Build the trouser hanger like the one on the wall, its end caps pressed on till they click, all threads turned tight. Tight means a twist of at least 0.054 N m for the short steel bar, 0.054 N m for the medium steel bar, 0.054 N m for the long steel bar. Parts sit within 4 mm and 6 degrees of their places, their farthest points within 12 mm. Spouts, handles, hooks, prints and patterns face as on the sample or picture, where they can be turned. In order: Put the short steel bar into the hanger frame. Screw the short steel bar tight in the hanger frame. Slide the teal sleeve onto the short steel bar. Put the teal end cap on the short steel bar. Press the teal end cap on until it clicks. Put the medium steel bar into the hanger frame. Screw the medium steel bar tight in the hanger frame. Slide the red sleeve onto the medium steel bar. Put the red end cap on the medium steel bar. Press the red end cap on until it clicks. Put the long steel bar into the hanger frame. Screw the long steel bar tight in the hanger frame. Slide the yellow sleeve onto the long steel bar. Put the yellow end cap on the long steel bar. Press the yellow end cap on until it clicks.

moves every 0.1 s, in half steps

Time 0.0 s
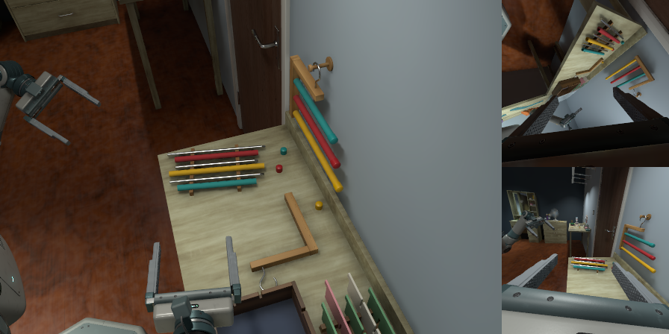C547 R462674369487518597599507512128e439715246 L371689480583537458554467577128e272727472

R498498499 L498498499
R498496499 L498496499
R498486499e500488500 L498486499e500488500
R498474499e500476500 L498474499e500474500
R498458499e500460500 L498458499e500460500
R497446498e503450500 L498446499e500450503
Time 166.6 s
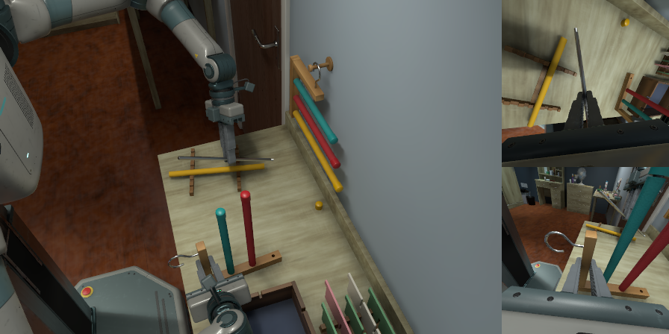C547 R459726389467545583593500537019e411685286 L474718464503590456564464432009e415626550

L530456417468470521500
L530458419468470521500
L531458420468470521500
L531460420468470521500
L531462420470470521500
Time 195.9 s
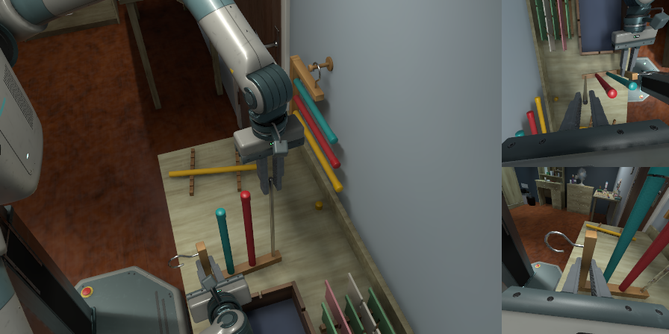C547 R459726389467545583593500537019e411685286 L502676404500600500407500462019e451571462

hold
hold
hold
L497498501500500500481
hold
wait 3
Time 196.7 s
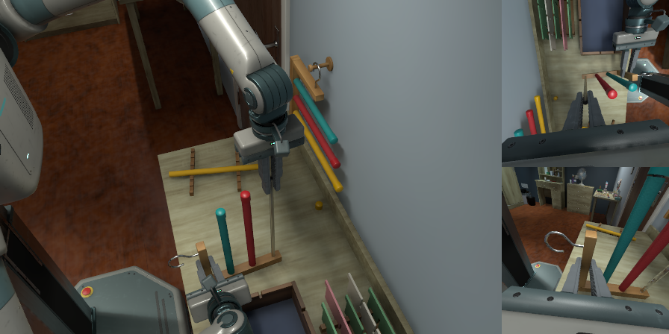C547 R459726389467545583593500537019e411685286 L502676404500600500408500461009e451571461

hold
L497498503500506500500
L497498503500530500500
L497498501500558500500
L497498501500592500500
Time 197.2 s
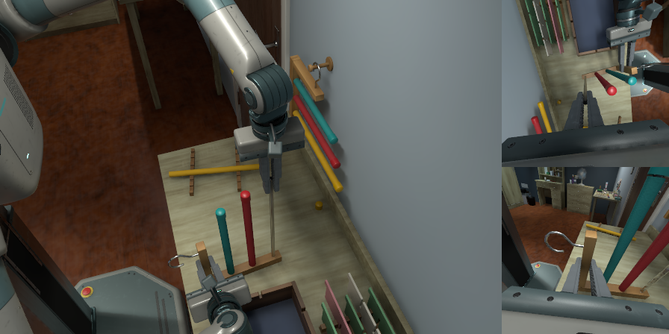C547 R459726389467545583593500537019e411685286 L502676404500600500402500480009e451572463

L497498501500614500500
L497498503500628500500
L497498503500632500500
L497498503500634500500
L497498501500634500500
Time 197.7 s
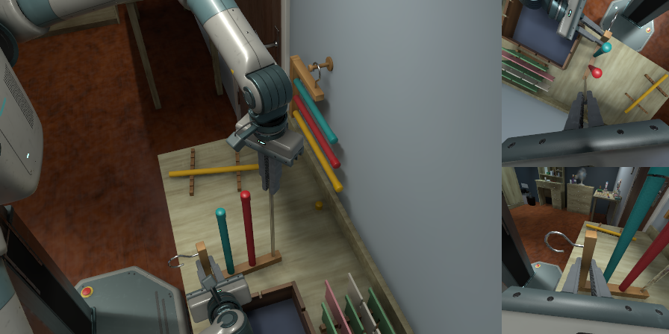C547 R459726389467545583593500537019e411685286 L501676404500600500425500566009e453578467

L497498501500636500500
L497498501500636500500
L497498501500636500500
L497498501499634502500
L497498503499634502500
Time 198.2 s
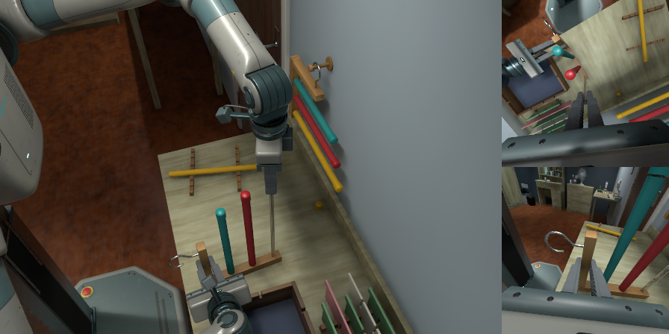C547 R459726389467544583593500537019e411685286 L502676404500600500513500599009e454584471

L497498503499636502500
L495498503500636500500
L496498501500636500500
L497498501502634501500
L497498501502634501500e503520497
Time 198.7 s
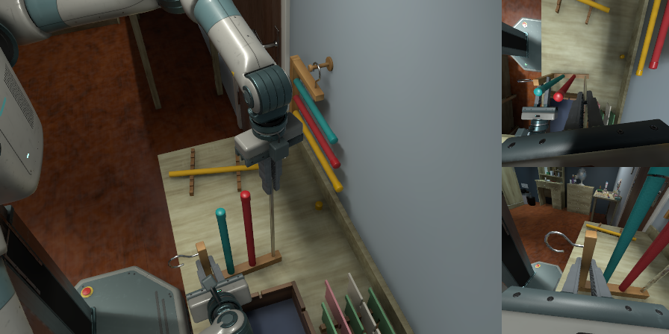C547 R459726389467544583593500537019e411685286 L502676404500600500590500544009e455589473

L497498501502634501500
L497498503500636500500
L497498503500636500500
L497498503500636500500
L497498501502636501500
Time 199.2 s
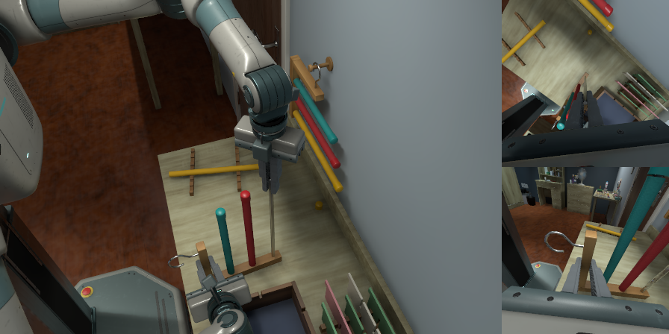C547 R459726389467545583593500537019e411685286 L502676404500600500586500450009e456593475

L497498501502634501500
L497498501503634499500
L497498501501636498500
L497498503500636500500
L496498501500632500500e501510498
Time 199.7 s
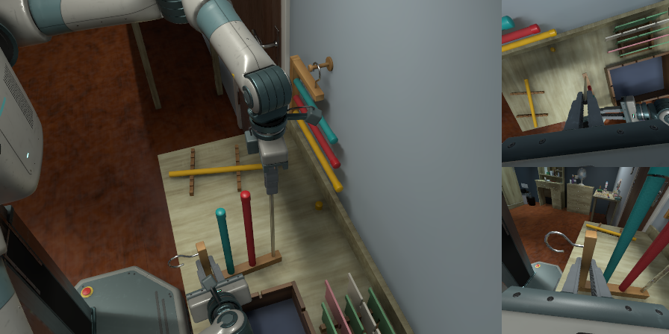C547 R459726389467545583593500537019e411685286 L502676404500600500507500400009e456596475

L497498501500618500500
L497498501500596500500
L497498501500566500500
L497498501500540500500
hold
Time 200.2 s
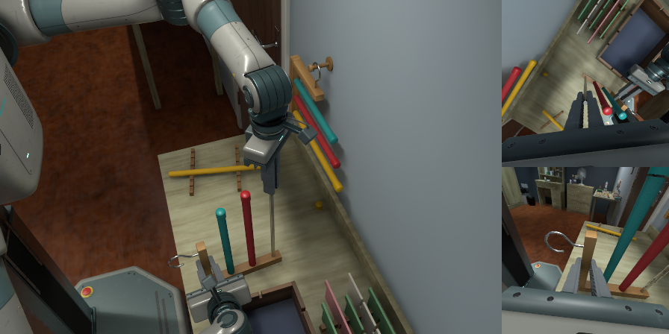C547 R459726389467545583593500537019e411685286 L502676404500600500453500412009e456597475

hold
hold
hold
L497498501500500500516
hold
hold
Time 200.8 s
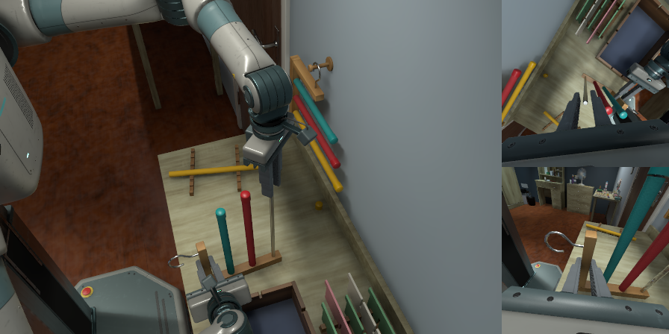C547 R459726389467545583593500537019e411685286 L502676404500600500452500412025e456598475

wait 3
L495492503
L495482503
L497464503
L497448503500498500500
L496430507501496498500
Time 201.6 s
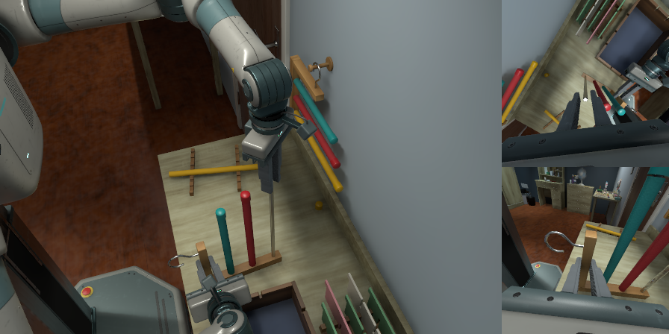C547 R459726389467545583593500537019e411685286 L501671404500600500452500412025e456595476

L492422512501494498500
L482428528499492496500
L473446543499490496500
L462476561498488493500
L456506574498486493500e480486590
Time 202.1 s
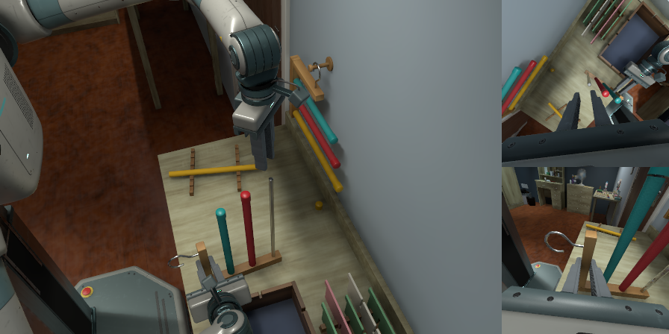C547 R459726389467544583593500537019e411685286 L498659410503600500457501410025e454586484

L451540583497484490500
L448564586497484490500
L448582586499484491500
L448590584498484493500
L448594584498484493500
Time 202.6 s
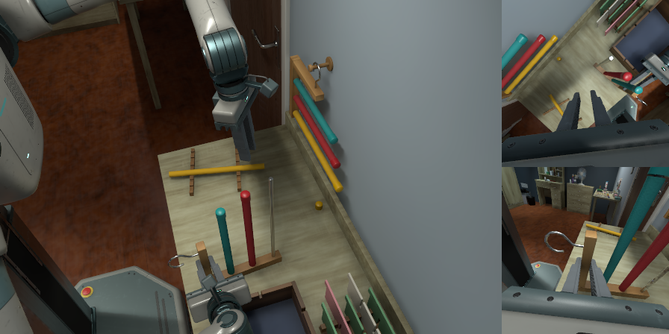C547 R459726389467545583593500537019e411685286 L489670425510600499467502406025e449590505

L449596582498484493500
L449596582498484493500
L448596584498484493500
L448594584499484491500
L448594584497484490500
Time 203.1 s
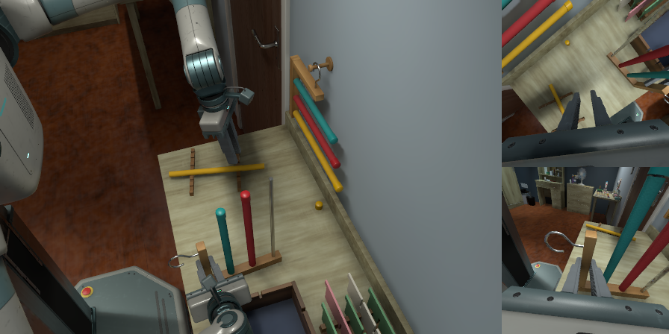C547 R459726389467545583593500537019e411685286 L478692444516599499480503402025e441602522

L449596582499484491500
L449596582498484493500
L449596582498484493500
L448594584499484491500
L448594584499484491500e434566562
